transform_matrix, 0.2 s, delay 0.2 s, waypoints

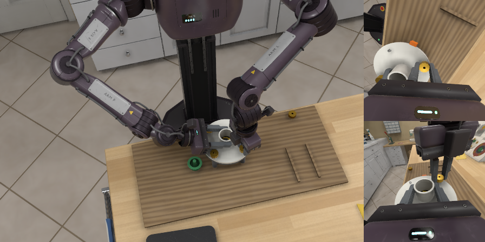R 469 1 112, 2 94 -34, 100 -3 0, 50. L 518 50 107, 0 0 -100, 95 30 0, 25. Base. Camera 1159 -160 1366, -53 2 -85, 17 98 -8
right matrix: 0.007 1.000 0.025 0.469 0.339 -0.026 0.940 0.001 0.941 0.002 -0.339 0.112; gripper: 0.050
left matrix: -0.302 0.953 -0.004 0.518 0.953 0.302 -0.003 0.050 -0.001 -0.004 -1.000 0.107; gripper: 0.025
base: 0.000 0.000 0.000

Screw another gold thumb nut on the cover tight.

right matrix: 0.005 1.000 0.024 0.469 0.340 -0.024 0.940 0.001 0.940 0.004 -0.340 0.112; gripper: 0.040
left matrix: 0.198 0.980 0.002 0.518 0.980 -0.198 -0.004 0.049 -0.004 0.002 -1.000 0.107; gripper: 0.000
base: 0.000 0.001 0.000
